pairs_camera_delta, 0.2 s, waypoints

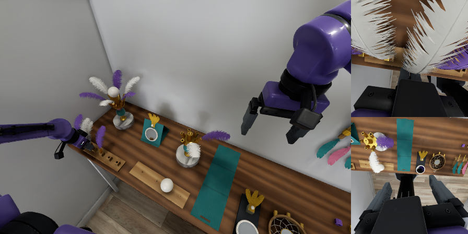R 220 36 369, 0 69 73, 97 18 -17, 94. L -437 152 787, 12 50 86, 88 35 -33, 7. Base. Camera 741, 0 -69 -73

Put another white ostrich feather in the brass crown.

R: position x=+1 y=+0 z=+1 | L: position x=+13 y=-56 z=-60 rotation rx=-0.4 ry=-0.3 rz=+0.3 grip=-3 | base forward=+0 left=+0 turn_left=+0.0
